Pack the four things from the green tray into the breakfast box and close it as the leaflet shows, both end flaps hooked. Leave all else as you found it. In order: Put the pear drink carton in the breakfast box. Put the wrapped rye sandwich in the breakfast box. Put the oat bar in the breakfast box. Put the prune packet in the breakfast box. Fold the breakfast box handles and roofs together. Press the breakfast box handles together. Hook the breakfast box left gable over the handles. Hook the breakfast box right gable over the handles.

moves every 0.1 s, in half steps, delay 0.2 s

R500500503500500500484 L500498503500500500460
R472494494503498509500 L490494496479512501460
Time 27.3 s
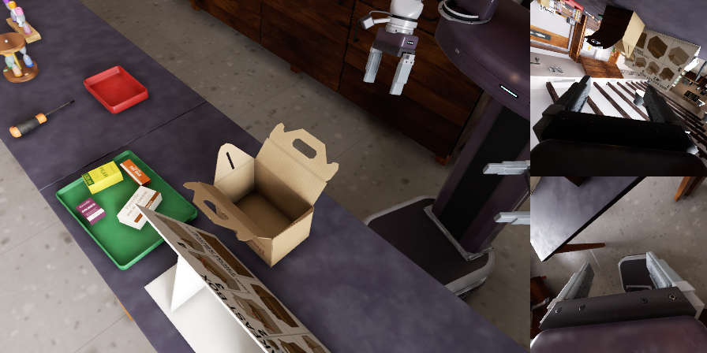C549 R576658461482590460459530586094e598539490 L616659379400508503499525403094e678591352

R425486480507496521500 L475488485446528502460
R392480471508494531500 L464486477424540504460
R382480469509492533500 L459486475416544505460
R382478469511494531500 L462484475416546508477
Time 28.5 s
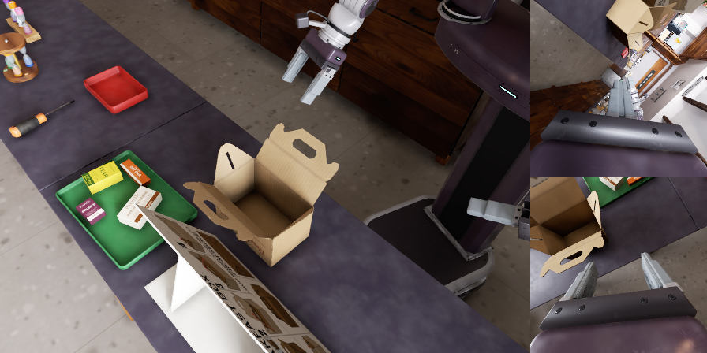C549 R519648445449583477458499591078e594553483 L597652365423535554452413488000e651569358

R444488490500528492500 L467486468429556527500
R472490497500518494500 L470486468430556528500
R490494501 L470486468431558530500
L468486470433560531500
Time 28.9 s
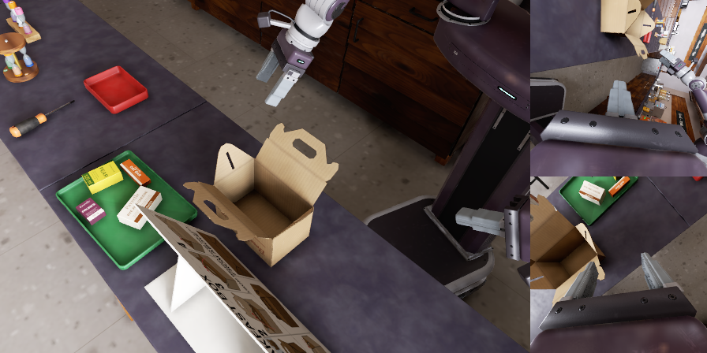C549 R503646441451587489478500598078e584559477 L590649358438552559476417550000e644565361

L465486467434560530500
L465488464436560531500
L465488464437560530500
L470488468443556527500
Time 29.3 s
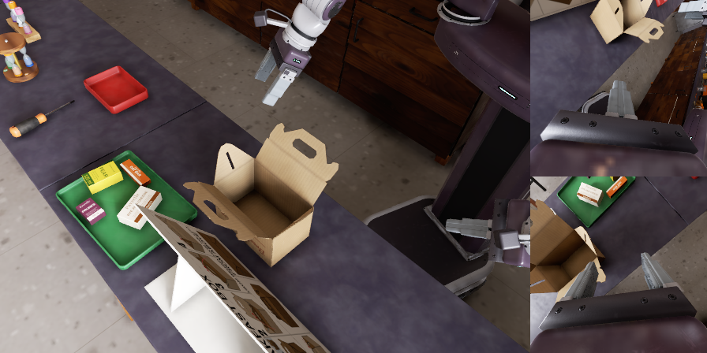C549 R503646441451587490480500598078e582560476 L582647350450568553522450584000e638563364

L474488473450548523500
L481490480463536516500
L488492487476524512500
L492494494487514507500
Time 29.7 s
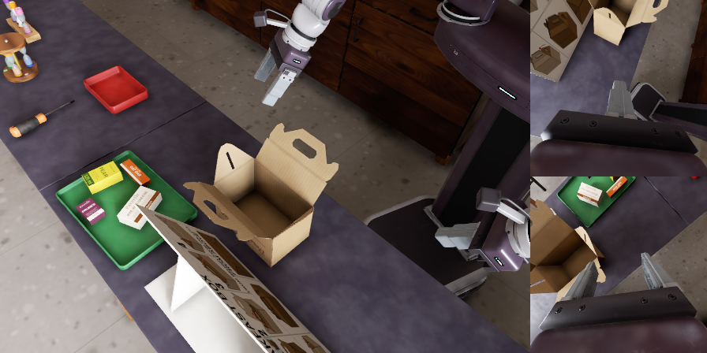C549 R503646441451587490480500598078e582560476 L576645343456579542559491580000e635562366

L497498500494506503500
L501498501
R501498501
hold
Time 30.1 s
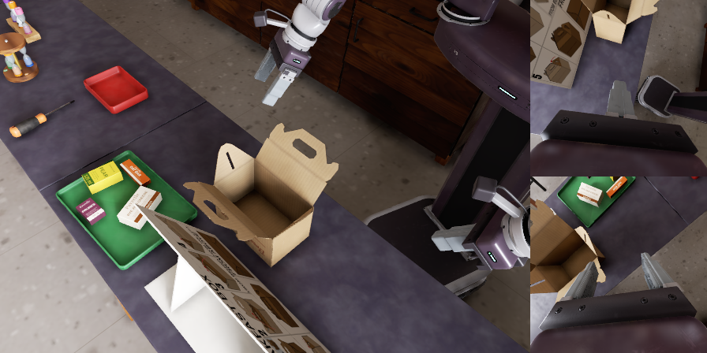C549 R503646441451587490480500598078e582560476 L574644342456581539567500574000e634562367

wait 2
R501496504 L501496504
L503496506
hold
R503498503
hold
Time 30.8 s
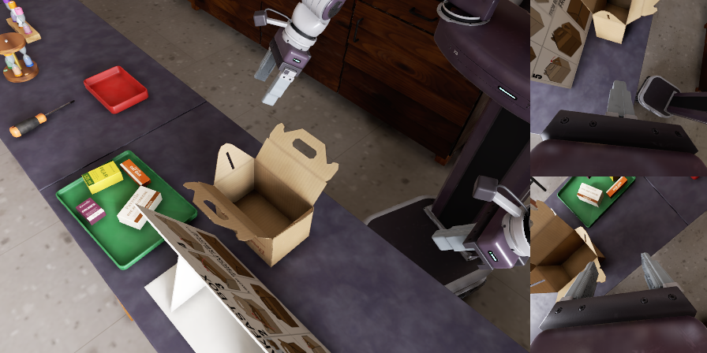C549 R503645441451587490480500598078e582559476 L575644342456581539567500575000e634561367

hold
B504496503
B509489508
B516481513
B522475518
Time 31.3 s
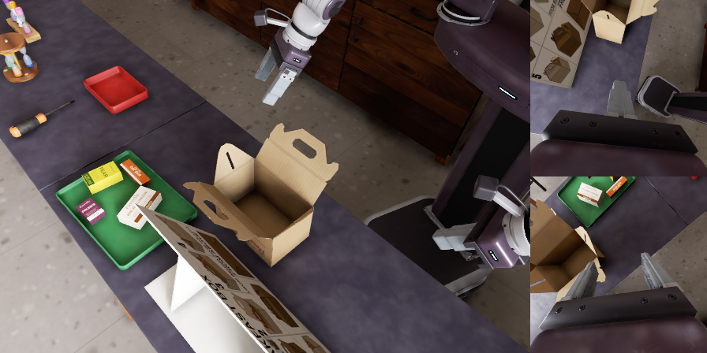C549 R503645441451587490480500598078e582559476 L575644342456581539566500575000e634561368

B529468522
B534462527
B539457530
B542454533
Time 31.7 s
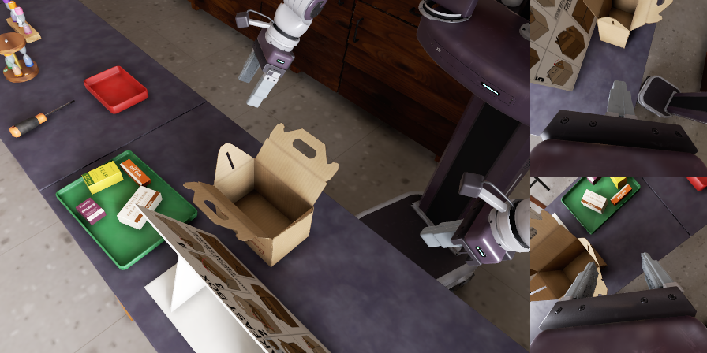C549 R492645439452587488475500597078e569560478 L569644344454581537563500578000e626561372

B546451536
B548449538
B549447538
B549447538
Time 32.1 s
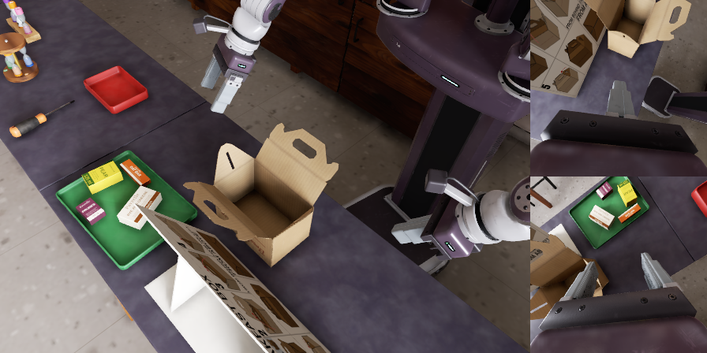C549 R471645432453587483466500594078e545560478 L557644345451581532555500584000e612561378

B548447538
B546450537
B543453534
B540457531
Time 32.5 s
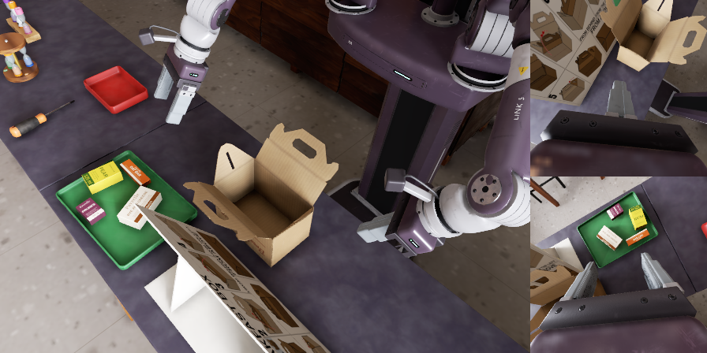C549 R448645422455587478456500590078e517559476 L543644345448581527545500589000e594561384

B536460528
B530466524
B524473519
B518480515
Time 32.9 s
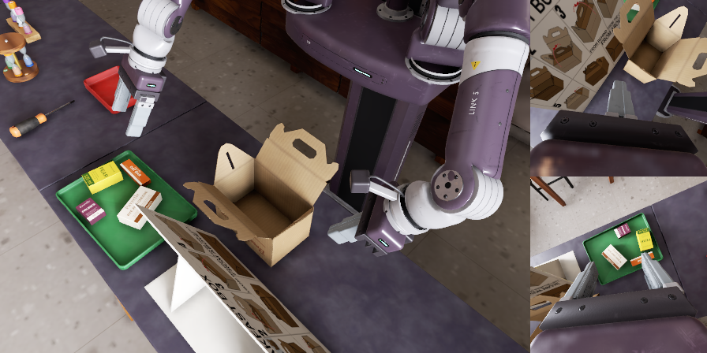C549 R430645412458587474448500585078e493559472 L531644344446581522537500593000e579561388

B512487510
B505494504
hold
hold
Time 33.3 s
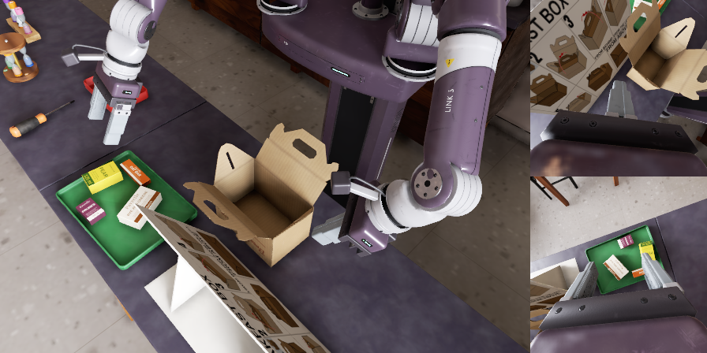C549 R421645407459587472444500583078e482559470 L526644343445581519533500595000e571561389

hold
hold
hold
hold
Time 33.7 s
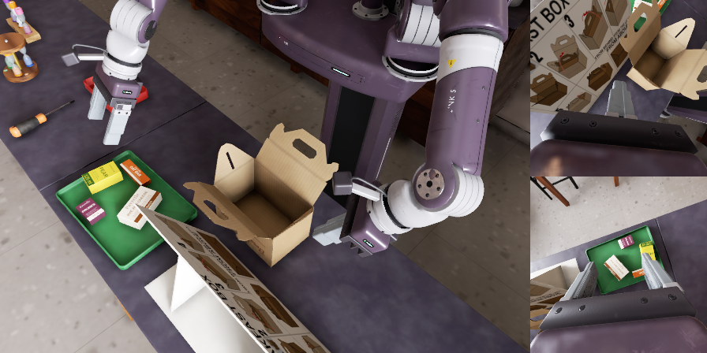C549 R422645407459587472444500583078e481559470 L526644343444581519533500595000e571561389

hold
hold
B503499500
B513496500
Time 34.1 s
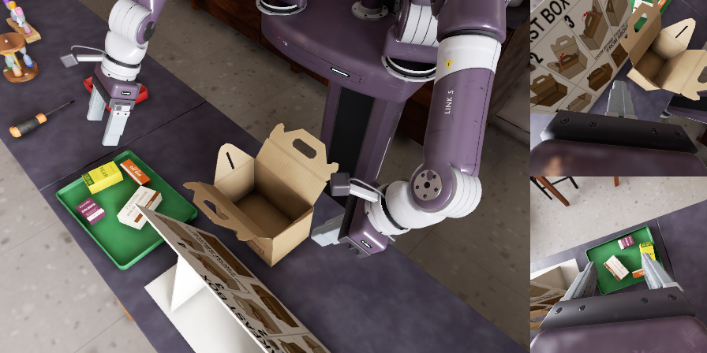C549 R421645406459587472444500583078e481559470 L526644343445581519533500595000e571561389

B524492500
B528491500
B521493500
hold
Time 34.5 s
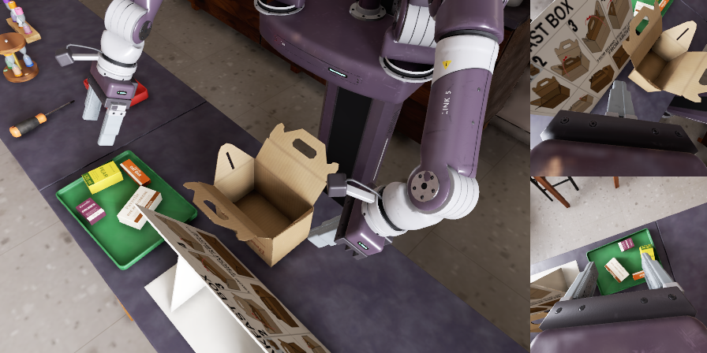C549 R418644405458586472444500583078e477560467 L523643341444581519533500595000e566561387

hold
hold
hold
hold
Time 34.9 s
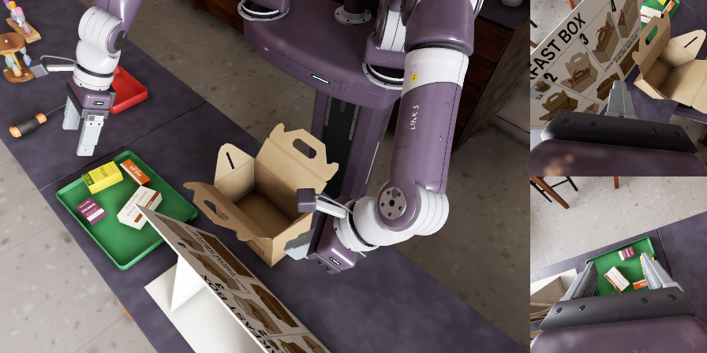C549 R411646401459587472444500583078e472559465 L515644338445581520533499595000e561561384

hold
hold
hold
hold
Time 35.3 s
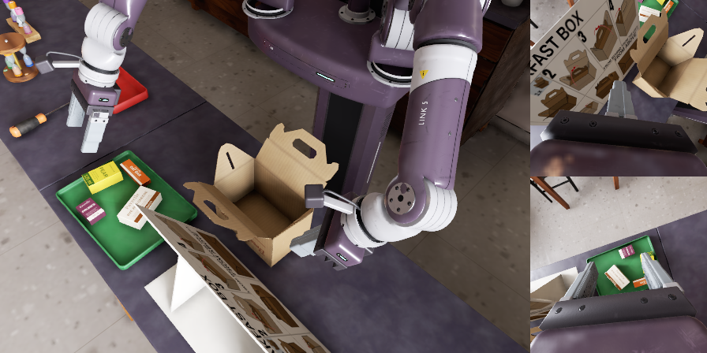C549 R412645401459587472444500583078e472560464 L517644338445581519533500595000e561561384

hold
R487542529497498506489
R471586556494498508500
R467608573493498507500
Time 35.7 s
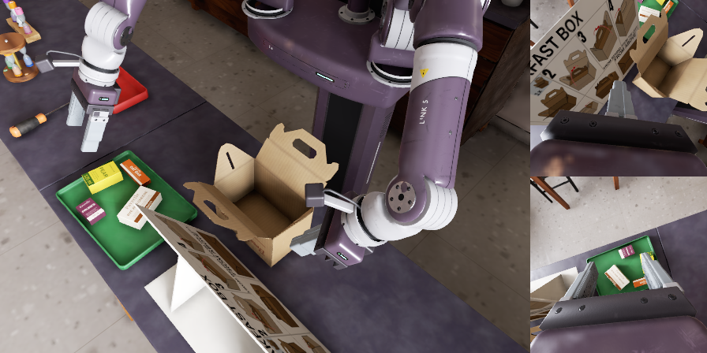C549 R412645402459587472444500583078e472559465 L517644338444581519533500595000e561561384

R470606576497498503500
R476602576506498492500
R479596570513498482500
R483578555516498476500
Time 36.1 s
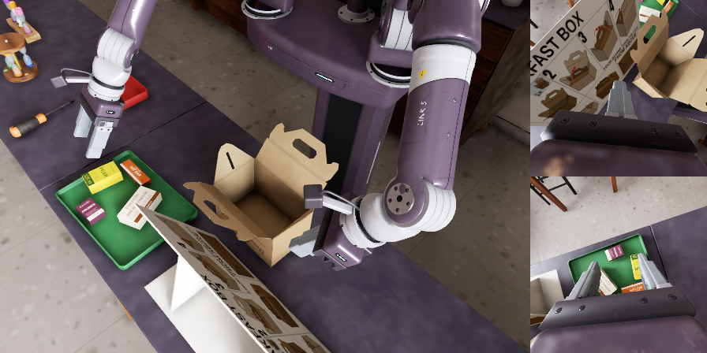C549 R406665414456584469442500582067e467569468 L516644338445581519533500595000e561561384

R489556541516498479500
R494526523510500487500
R498504510503500494500
hold
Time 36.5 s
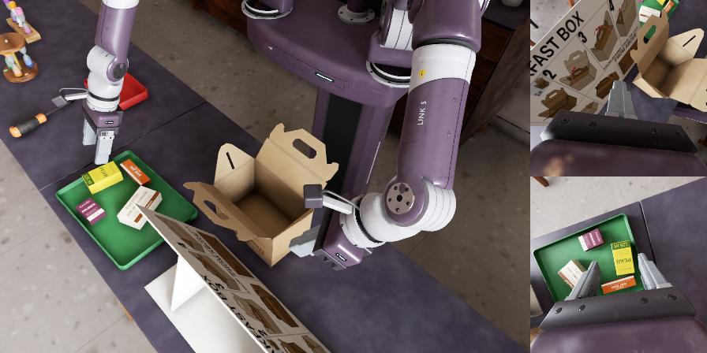C549 R402682425469592478441500581067e451571463 L516644338445581519533500595000e561561384

R501496501
hold
hold
hold
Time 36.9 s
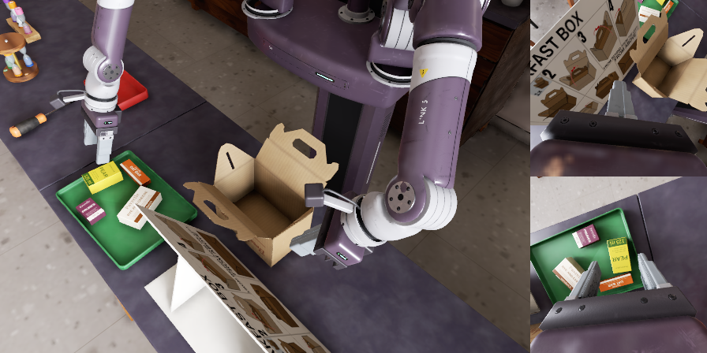C549 R402683426471593479441500581067e449572463 L517644338444581519533500595000e561561384

R494528497
R487558490
R485570487
R485562487500498503497
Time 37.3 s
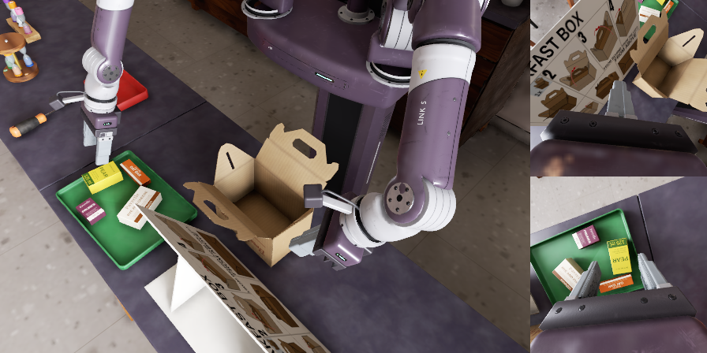C549 R401685426471593479441500581067e448574463 L517644338445581519533500595000e561561384

R487548493
R493536496499500501497
R494526497
R496522498499500501497
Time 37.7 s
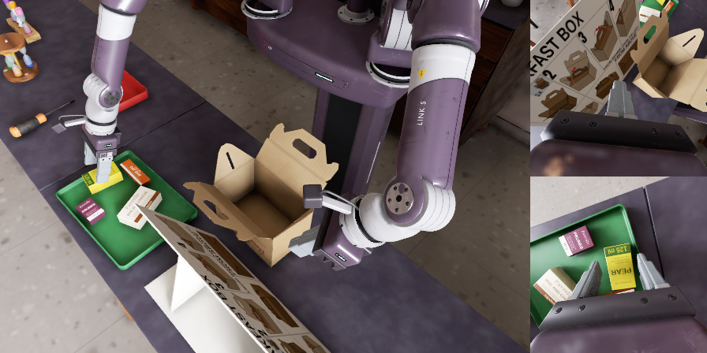C549 R398698423471593479440499580064e445587460 L516644338445581519533500595000e561561384

R497514500
hold
hold
R501498501500500500497
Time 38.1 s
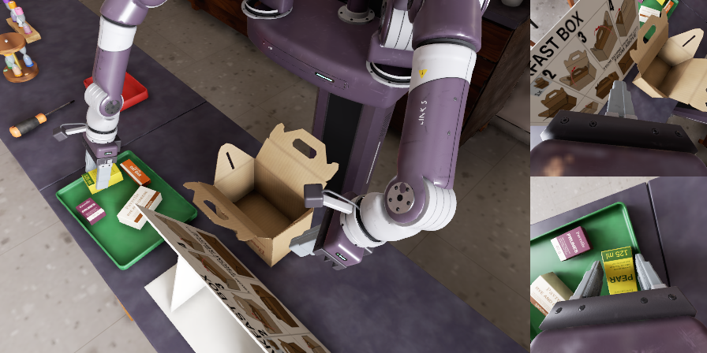C549 R397703422471593479441500580058e444592459 L516644338445581519533500595000e561561384

hold
R501498501500500500497
hold
R501498501500500500497
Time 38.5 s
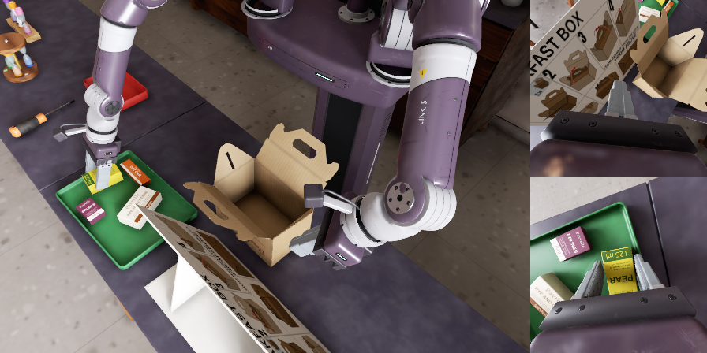C549 R397703422471593479441500580055e444592459 L517644338445581519533500595000e561561384

hold
R501498501500500500497
hold
R500498503500500500497
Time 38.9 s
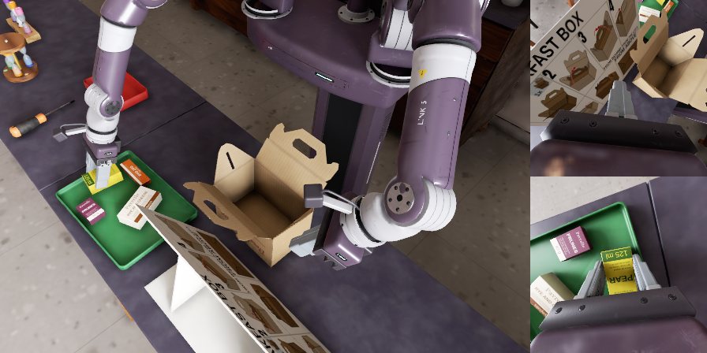C549 R397703422471593479441500580049e445592459 L516644338445581519533500595000e561561384

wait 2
R501498501
hold
R501494501
R506468500
R513438496499500499500
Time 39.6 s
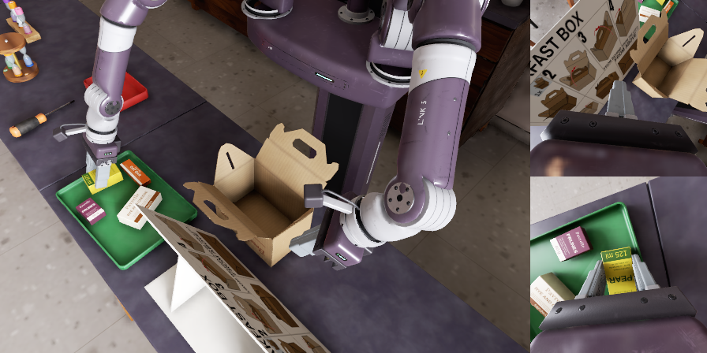C549 R397703422471593479441500580047e444592459 L516644338445581519533500595000e561561384

R537416487
R564410477500498500500
R584412469501496499500
R591416465501496499500
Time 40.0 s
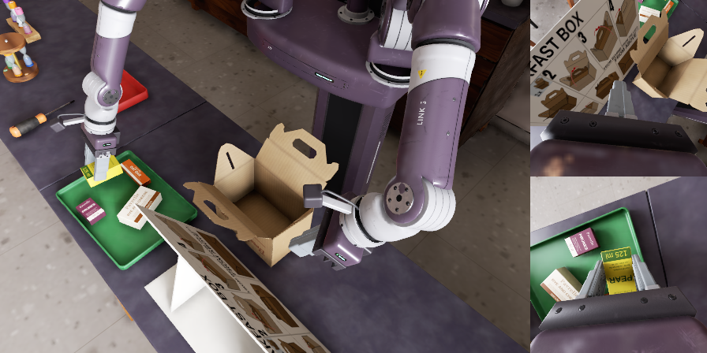C549 R400693421471593478441500580047e447582459 L516644338445581519533500595000e561561384

R594420465
R594422465500496500500
R594424465
R595424467500496497500
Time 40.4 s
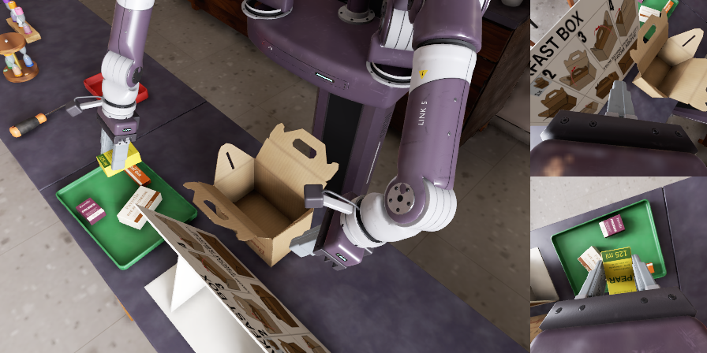C549 R416678415472593478439500579047e461566458 L517644338445581519533500595000e561561384

R600430465
R603438463501496499500
R607452461501496499500
R611466460501496499500
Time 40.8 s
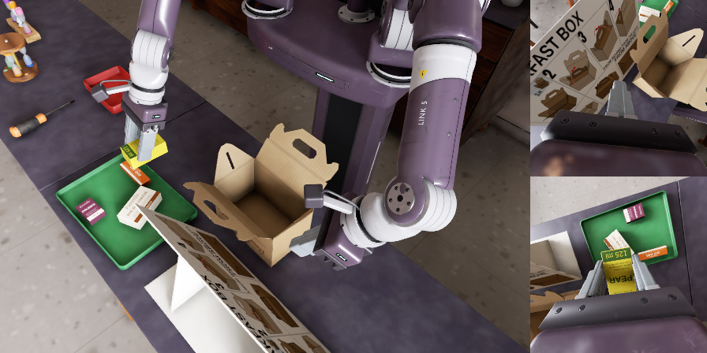C549 R438660407472593477437500578047e476553458 L517644338445581519533500595000e561561384

R615482459
R617494457499496499500
R617504457499496499500
R617514457500496497500
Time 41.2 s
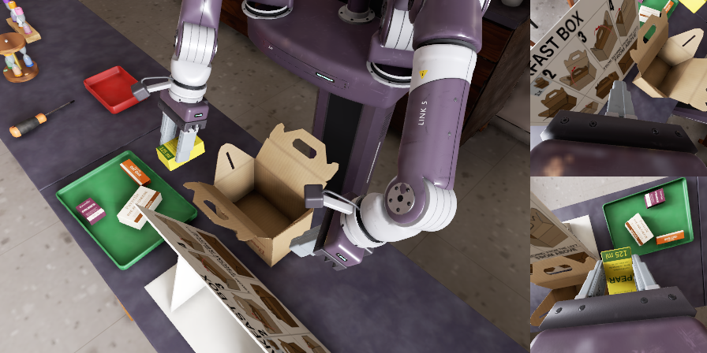C549 R461653398473594478435499576047e490549457 L517644338445581519533500595000e561561384

R613528458500496497500
R608542460499496499500
R601554464500496500500
R590558469
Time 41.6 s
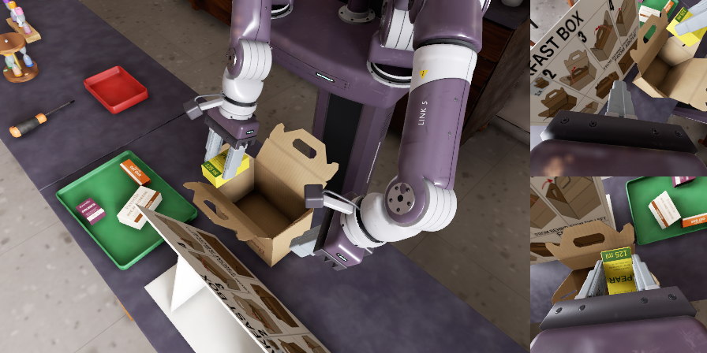C549 R484656389474594477434500575047e502553451 L517644338445581519533500595000e561561384

R568548479499496499500
R547532485
R524514493
hold
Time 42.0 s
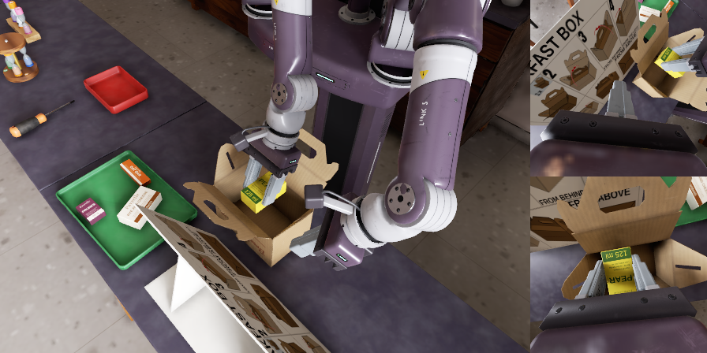C549 R502667383474594477432499573047e512563444 L517644338445581519533500595000e561561384

hold
R500498503
R500504503
R500536503
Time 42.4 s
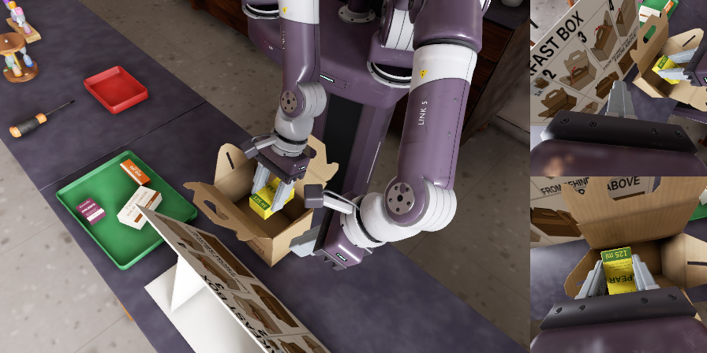C549 R505669381475594476431500573047e514565443 L517644338445581519533500595000e561561384

R500570503501500499500
R498592504
R500592503
R498586504
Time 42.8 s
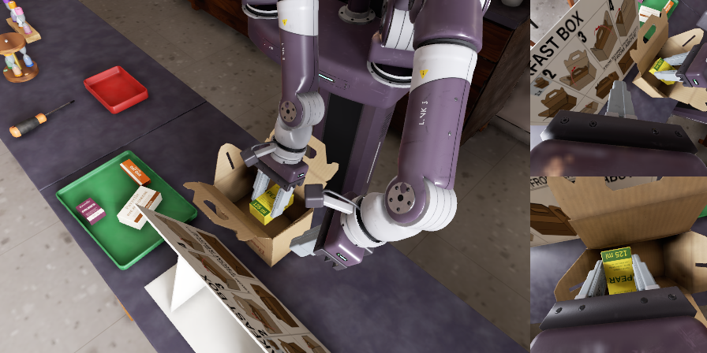C549 R505677381475594477431500573047e514571440 L517644338445581519533500595000e561561384

R500574503
R500558503
R500540503
R497530503
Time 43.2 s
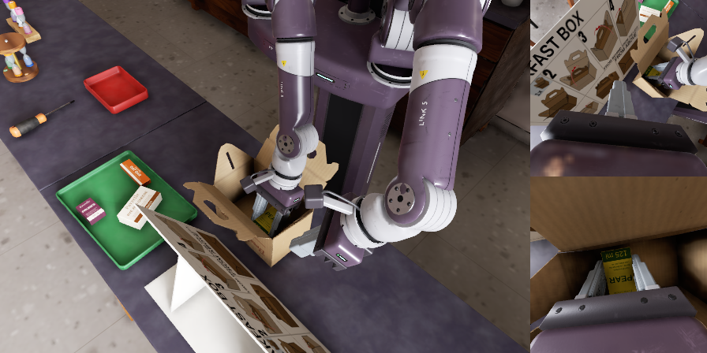C549 R505695381475594477432500573047e514585436 L517644338445581519533500595000e561561384

R497524503
R499514501
R500504503499500499514
hold
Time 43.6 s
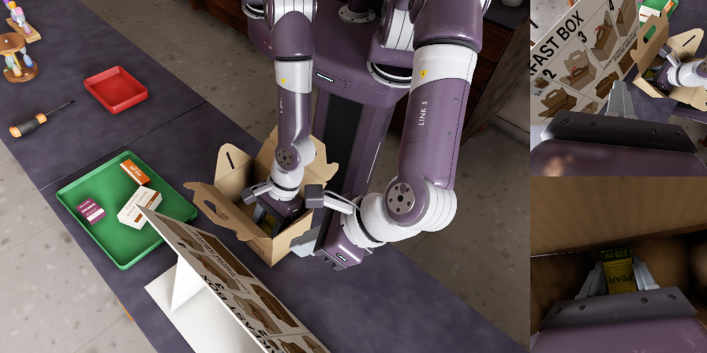C549 R505703381475594477431500573047e514592434 L517644338445581519533500595000e561561384

hold
hold
hold
hold
R504450504499500501500
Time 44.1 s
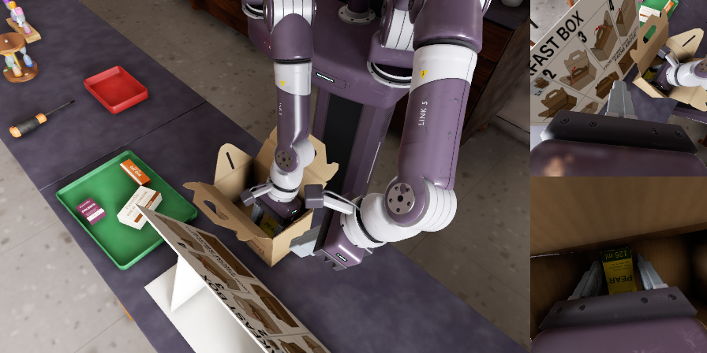C549 R505704381476594477431501573061e514593434 L517644338445581519533500595000e561561384

R506402506498500504500
R507372507497498506500
R500370514496498507500
R470378521493496507500
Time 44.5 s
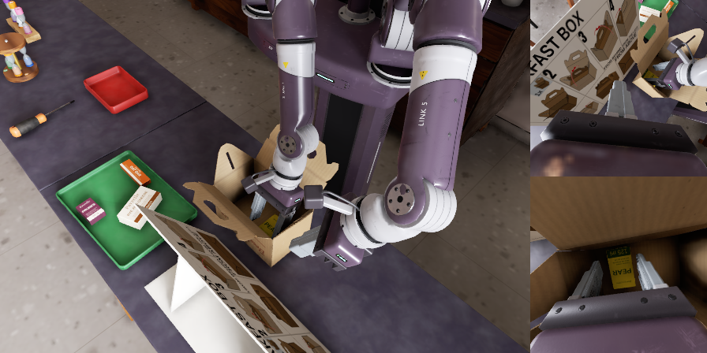C549 R505691381474594476431500573061e514584436 L517644338445581519533500595000e561561384

R436396526493492510500
R405418531493488510500
R388434533490486510516
R380446534491484508500
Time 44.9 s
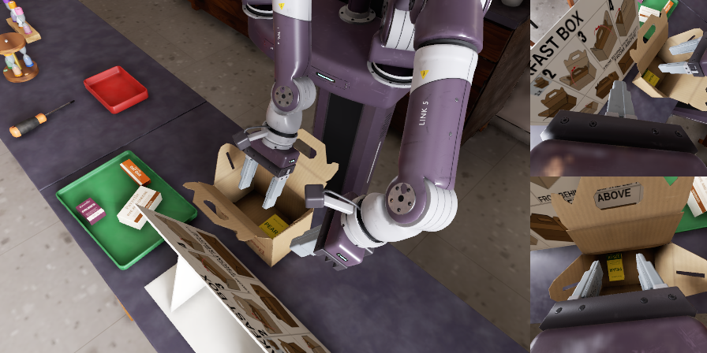C549 R497668385471590469428500569061e511564446 L517644338444581519533500595000e561561384

R379454536494484508500
R376466536496484507500
R375478537496484504500
R376498538500484500500
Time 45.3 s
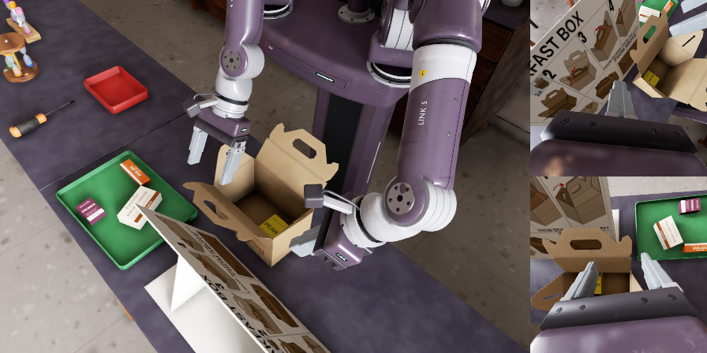C549 R473657391470587460420500560077e499554457 L517644338445581519533500595000e561561384

R379520539504484499500
R393554536509484497500
R409582532511484495500
R426598527514484492500
